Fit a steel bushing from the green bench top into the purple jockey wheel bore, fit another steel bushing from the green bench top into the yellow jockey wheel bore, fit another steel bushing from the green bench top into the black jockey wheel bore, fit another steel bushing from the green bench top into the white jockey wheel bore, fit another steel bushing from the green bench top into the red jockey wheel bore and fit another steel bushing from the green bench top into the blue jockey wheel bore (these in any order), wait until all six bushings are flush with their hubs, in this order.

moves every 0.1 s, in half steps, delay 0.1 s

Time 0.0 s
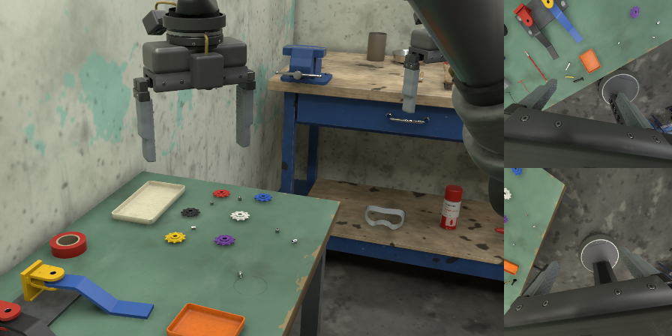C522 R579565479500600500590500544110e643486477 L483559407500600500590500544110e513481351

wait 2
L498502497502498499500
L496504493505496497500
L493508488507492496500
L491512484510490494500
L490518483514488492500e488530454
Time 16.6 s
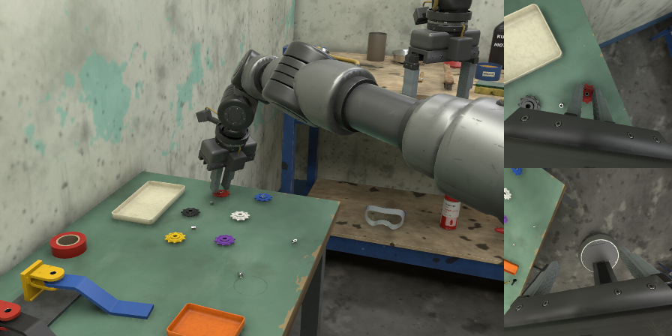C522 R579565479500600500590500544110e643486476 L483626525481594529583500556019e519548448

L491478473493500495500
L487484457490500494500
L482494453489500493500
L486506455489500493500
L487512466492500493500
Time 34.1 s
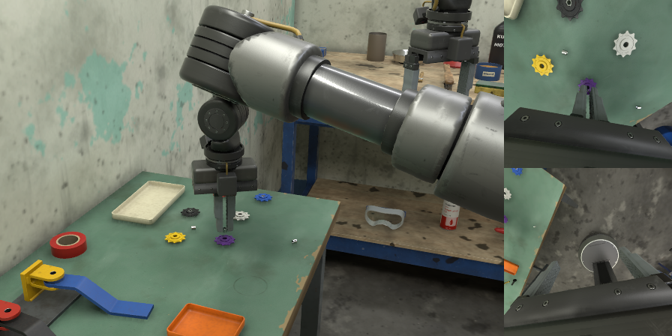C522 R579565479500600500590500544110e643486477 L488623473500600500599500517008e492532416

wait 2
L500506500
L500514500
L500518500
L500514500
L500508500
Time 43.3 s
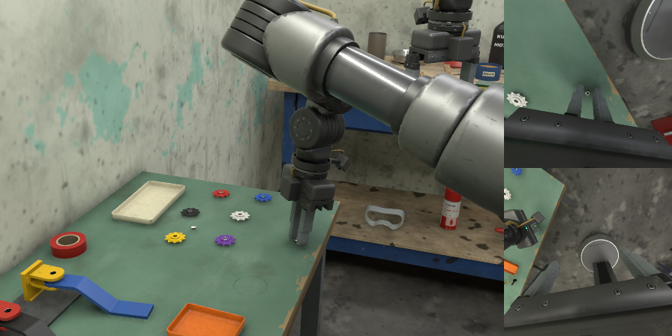C522 R579565480500600500590500544110e643486476 L522628473492600496542500409019e504527430

L500500500506500487500
hold
hold
hold
L500500500500500500488
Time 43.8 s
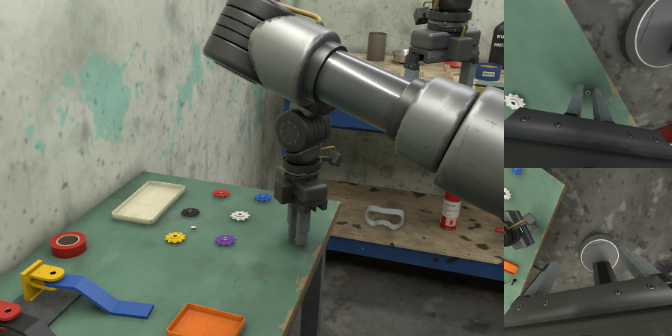C522 R579565480500600500590500544110e643486477 L521628473500600500542500409019e499528424

hold
hold
hold
hold
hold
L495486503
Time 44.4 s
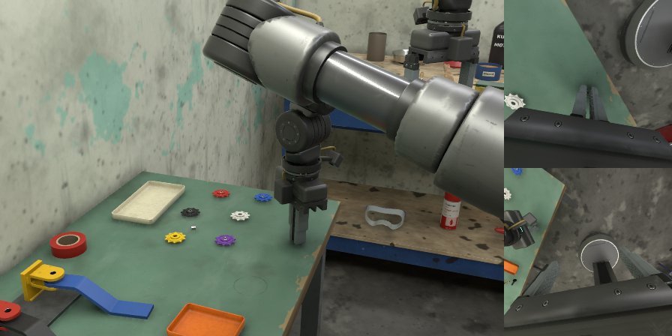C522 R579565479500600500590500544110e643486477 L521628473500600500542500409008e499528424

L488474511
L473466525
L461470536e503502505
L445474550e508510514
L436484557e518510527
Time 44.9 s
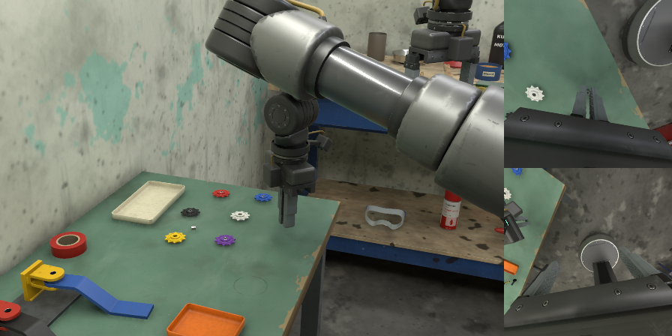C522 R579565479500600500590500544110e643486477 L515621479500600500542500409008e500526424

L432492562e528508537
L433496561
L439502555
L451508547e529536543
L464514534
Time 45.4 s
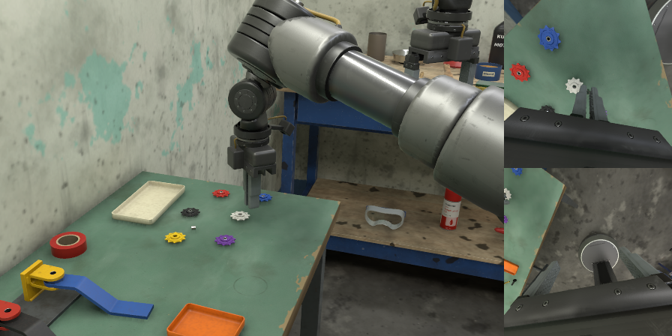C522 R579565479500600500590500544110e643486476 L499620493500600499542499409008e507529434

L478514522
L489508509
hold
hold
hold
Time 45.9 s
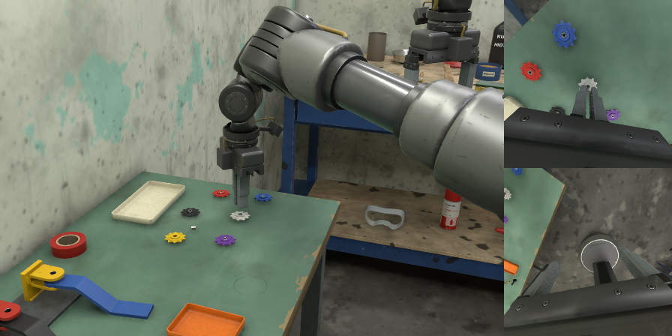C522 R579565479500600500590500544110e643486477 L495622497500600500542500409008e510535439

hold
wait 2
L500508500
L500518500
L500520500
L501514502
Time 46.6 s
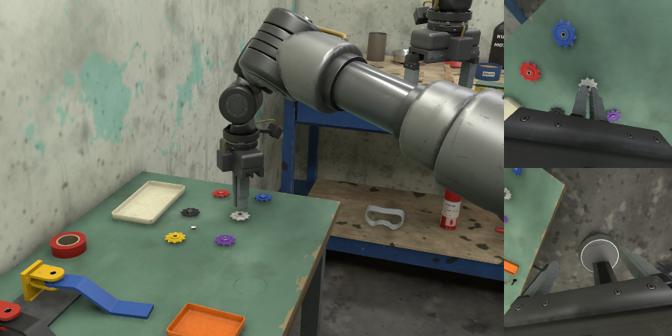C522 R579565479500600500590500544110e643486477 L495624497500600500542500409008e510536439

L501508502
L502506499
hold
L500504500
hold
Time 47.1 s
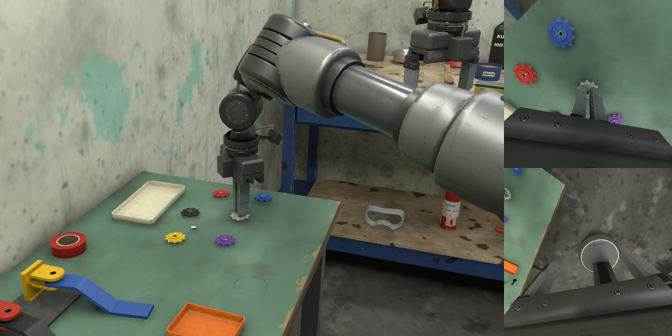C522 R579565479500600500590500544110e643486477 L495627497500600500542500409008e510538440

hold
hold
L500498500500500500511
hold
hold
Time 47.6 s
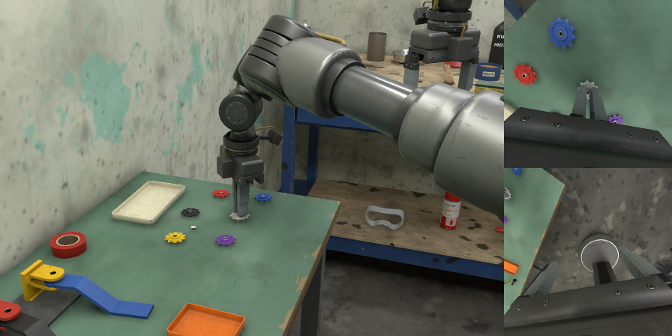C522 R579565479500600500590500544110e643486477 L495627497500600500542500409015e510538440

hold
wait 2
L498492497496504509500
L493484495492508518500
L483478491488512528500
L475478484487514533500
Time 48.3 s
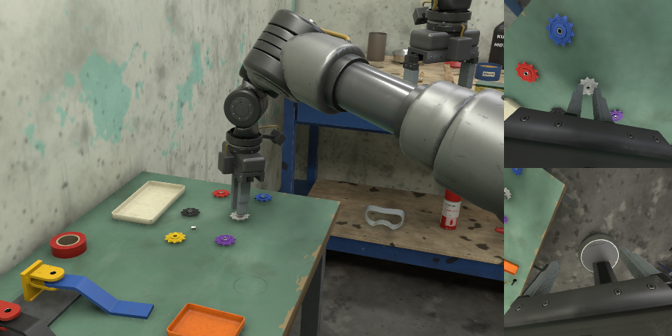C522 R579565479500600500590500544110e643486477 L494625497492600497538500408019e512536441

L464482477486514536500
L456486475489514536500
L452492472489514536500
L452494472489514536500
L453498474490514538500
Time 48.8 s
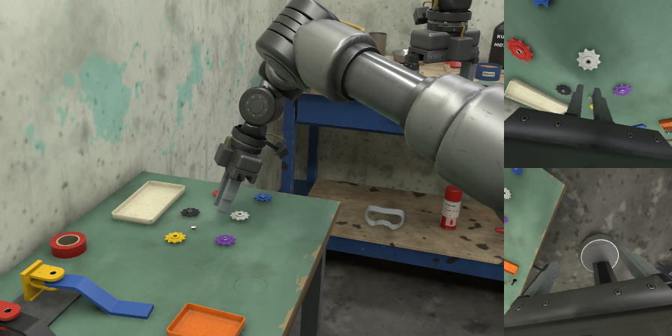C522 R579565479500600500590500544110e643486477 L483621491461591489526500404019e516532443

L453500474491514537500
L458504475493512536500
L465508479493512536500
L476510486494510531500e505526509
L486508492496508521500
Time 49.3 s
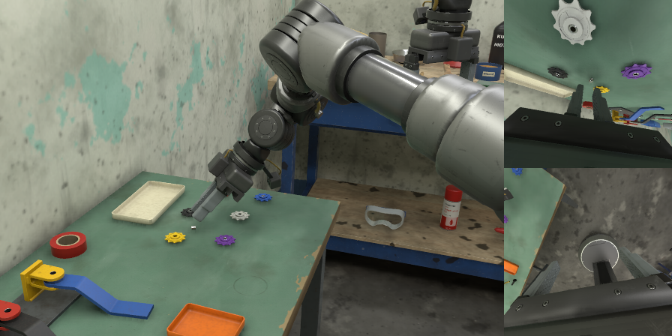C522 R579565479500600500590500544110e643486477 L473622485433573490515500401019e518533445

L493504495497504511500
L499500498500502504500
L502500499
hold
hold
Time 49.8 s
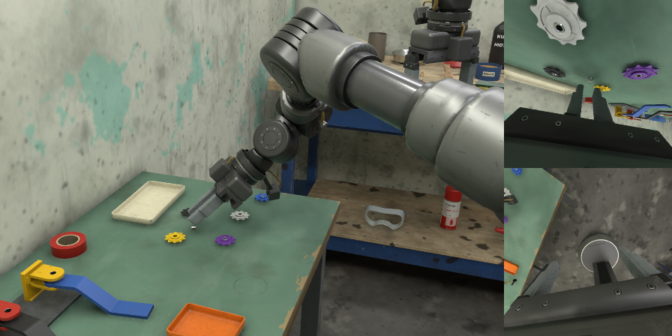C522 R579565479500600500590500544110e643486476 L471623484427568491512500401019e518536445

L500510500
L499518498
L499520498
L500514500
L500508500
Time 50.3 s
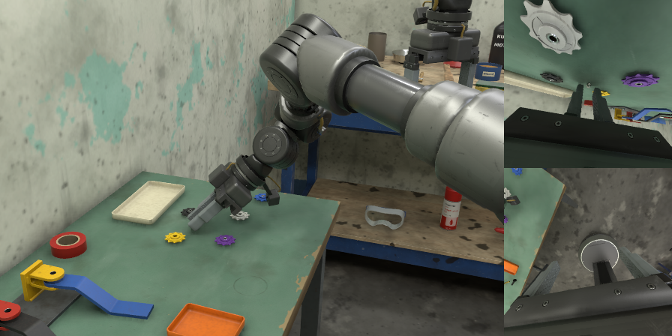C522 R579565479500600500590500544110e643486476 L471626484427568491512500401019e518539446

hold
L500502500
L500500500500500500488
hold
hold
hold
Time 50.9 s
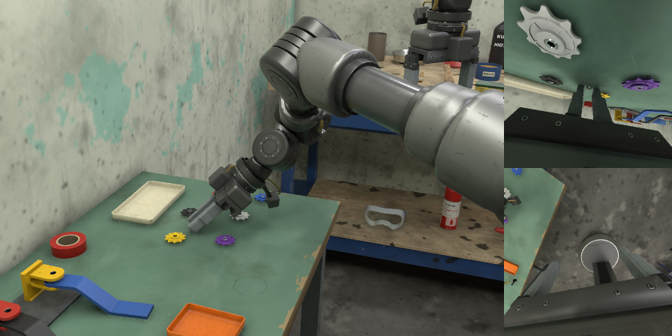C522 R579565479500600500590500544110e643486476 L471627484427568491512500401009e518539446

hold
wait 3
L500494500501496490500
L500490500503492480500
L499488498505488472500
L499490498506486467500e464494470
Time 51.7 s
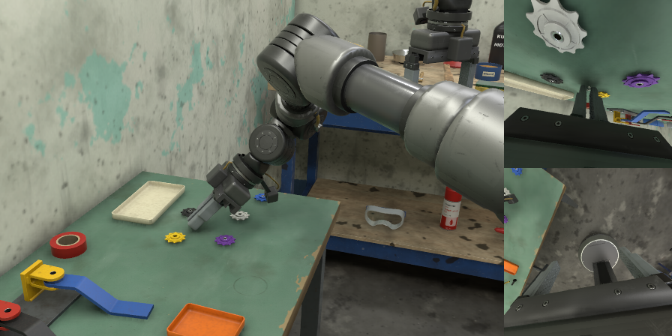C522 R579565480500600500590500544110e643486476 L471626484432573490515500401008e516538445

L500494500508486466500
L499498498510486465500
L499500498510486465500
L499500498510484465500
L500502500511484466500
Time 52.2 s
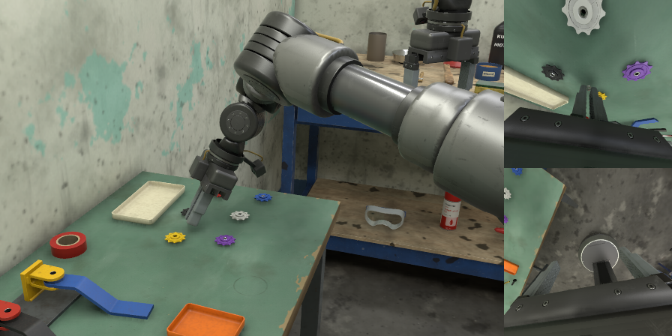C522 R579565479500600500590500544110e643486476 L471625484458590488527500404008e508537438

L500502500513486467500
L499500498513486467500
L500500496513486467500
L501504497515484466500
L502508499515484466500
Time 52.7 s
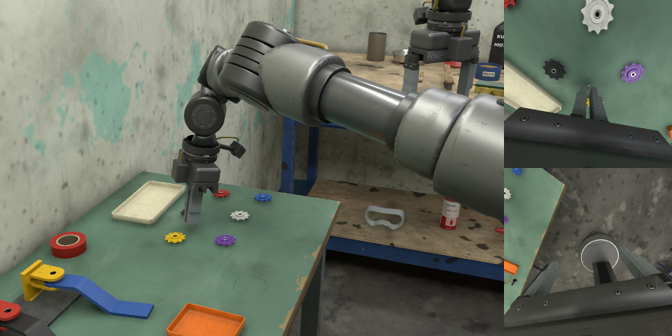C522 R579565479500600500590500544110e643486476 L471625484488599495540500408008e503539433

L500510500516486468500
L500508500517486470500
L501508497516488475500
L500508500511492482500
L500506500507496492500
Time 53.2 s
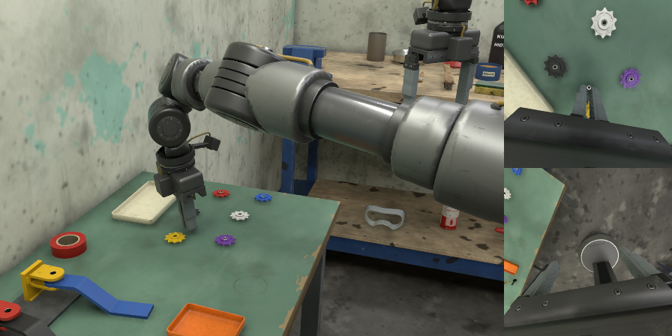C522 R579565479500600500590500544110e643486476 L471627483515598509551500414008e498545428

L503502501502498496511
hold
hold
L500500500
hold
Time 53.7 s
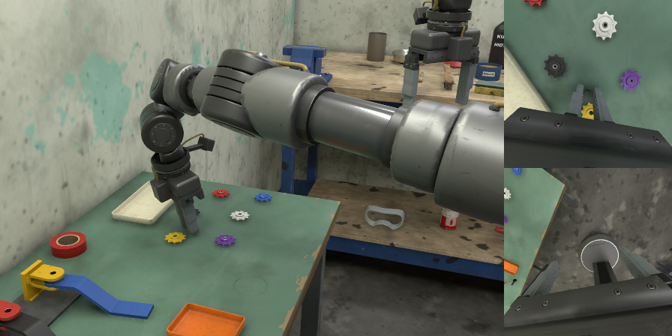C522 R579565479500600500590500544110e643486476 L471628483519597512553500415019e497546427

hold
hold
hold
L503500501490500515500
L503498501484500528500
L505496504482500529500
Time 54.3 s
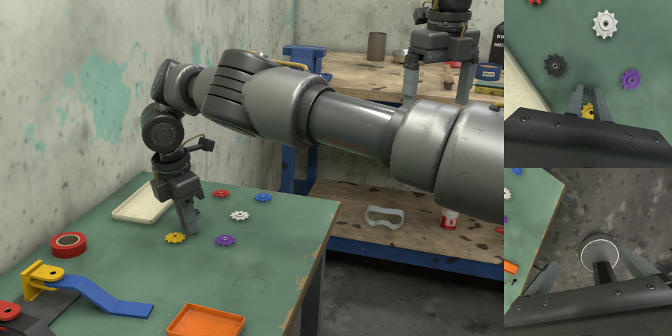C522 R579565479500600500590500544110e643486476 L471628483516598510553500415019e498546427

L503498501485500522500
L503500501
hold
hold
L500500500500500500488
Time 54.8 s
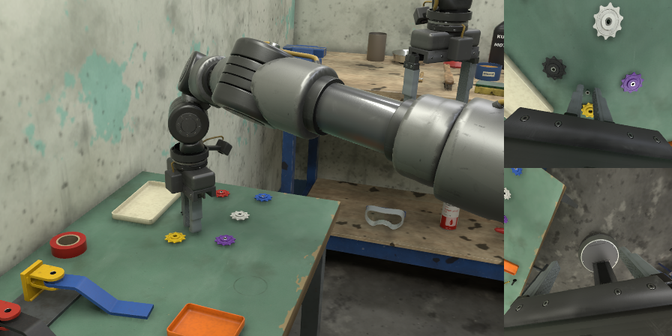C522 R579565480500600500590500544110e643486476 L472628484500600500553500415019e501544431

hold
hold
hold
hold
hold
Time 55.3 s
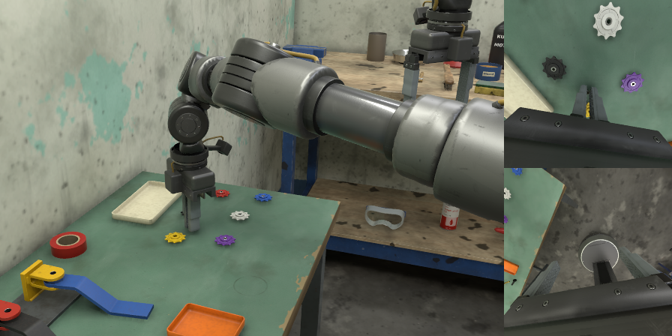C522 R579565479500600500590500544110e643486476 L472628484500600500553500415008e501544431

L497486495
L491472489
L480466472
L472474459
L470488460
L479500471
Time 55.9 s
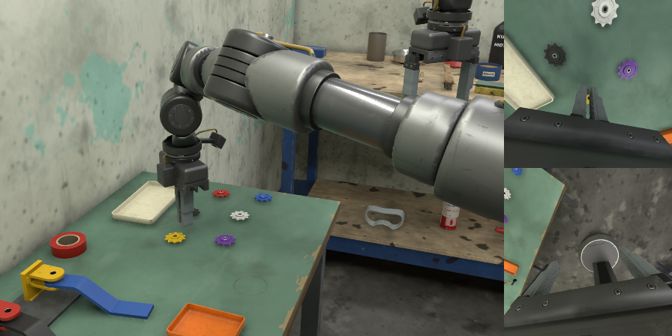C522 R579565479500600500590500544110e643486476 L468623479500600500553500415008e498540426

L489504485
hold
hold
hold
hold
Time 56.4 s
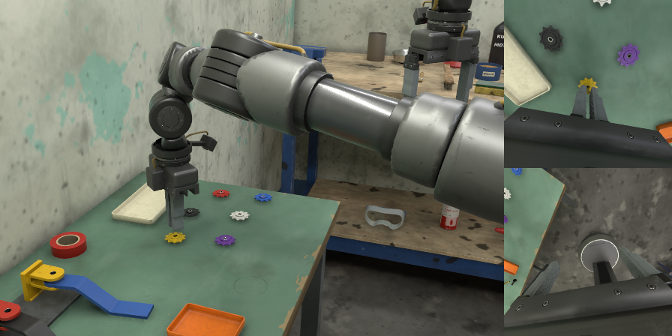C522 R579565479500600500590500544110e643486476 L465623475500600500553500415008e495540423

hold
hold
L500508500
L500516500
L499516498
L500512500
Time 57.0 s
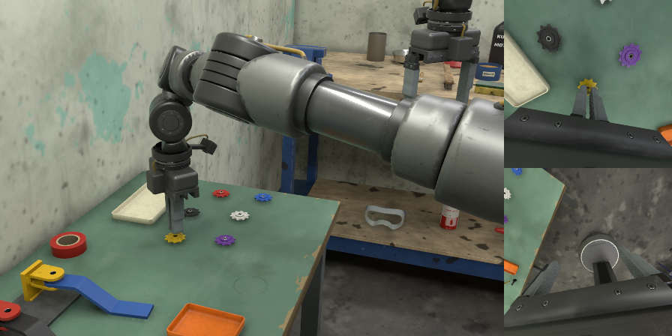C522 R579565479500600500590500544110e643486476 L465625475500600500553500415008e495541423

L500508500
L500506500
L500504500
hold
hold
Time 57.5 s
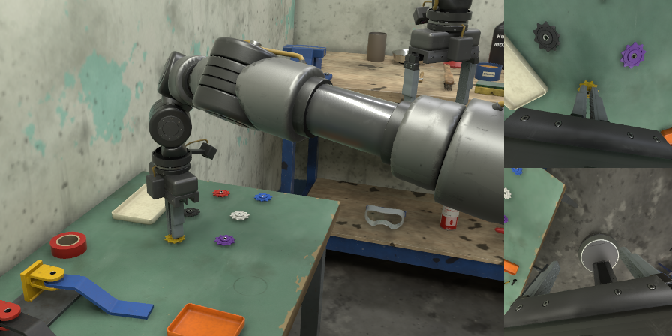C522 R579565479500600500590500544110e643486476 L465627475500600500553500415008e495542423

hold
L502500499500500500511
hold
L500500500
hold
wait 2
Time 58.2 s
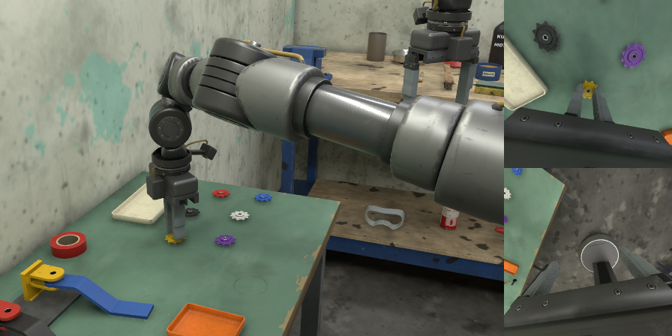C522 R579565479500600500590500544110e643486476 L465627475500600500553500415019e495542423

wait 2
L502484499500500500540
L502466499500500500540e501468495
L505442497501500502540e498454485
L510426490500500500540
L520412482500500500540
L526406473498500501540e496426461
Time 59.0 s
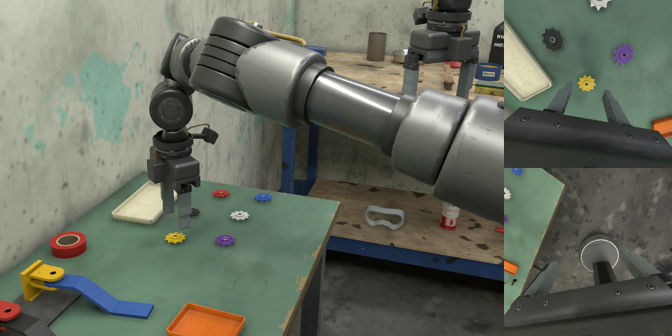C522 R579565480500600500590500544110e643486476 L466617474500600500553500415064e495534421

L530412472498500501532e500420456
L532424471e502432460
L527446475499500498500e502454467
L518464483e502468476
L508484491e503482489
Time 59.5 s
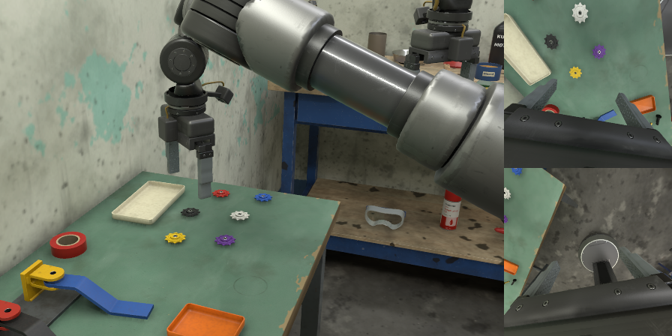C522 R579565479500600500590500544110e643486477 L473596468499600500553501415110e494518410

hold
L502498499
hold
hold
L500500500
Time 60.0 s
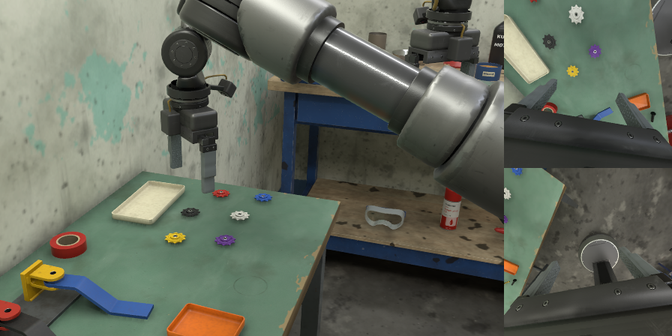C522 R579565479500600500590500544110e643486477 L474594466500600500553500415110e494515409

hold
hold
hold
hold
hold
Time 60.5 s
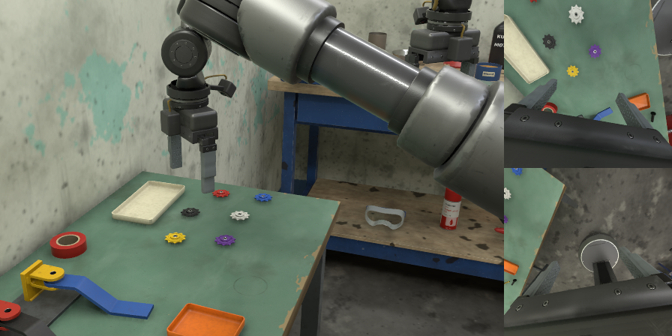C522 R579565479500600500590500544110e643486477 L474594466500600500553500415110e494516409

hold
hold
hold
hold
hold
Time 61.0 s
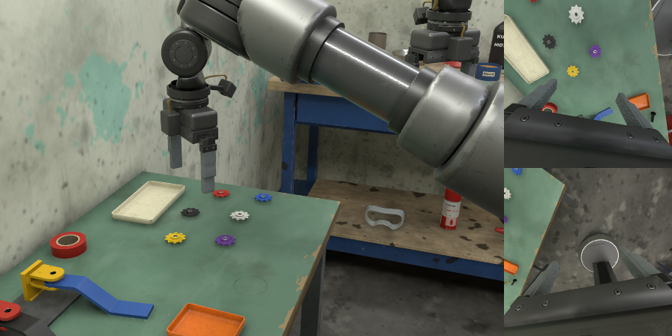C522 R579565479500600500590500544110e643486477 L474594466500600500553500415110e494516409

hold
hold
hold
hold
hold
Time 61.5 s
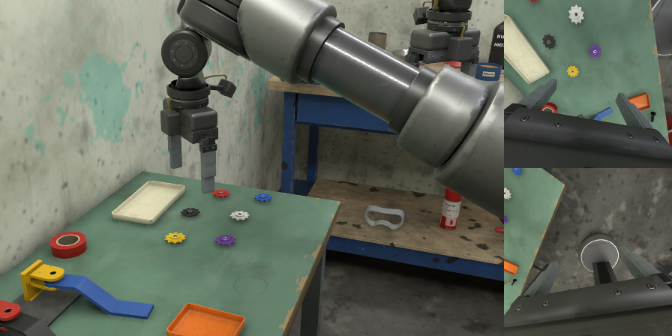C522 R579565479500600500590500544110e643486477 L474594466500600500553500415110e494516409

done
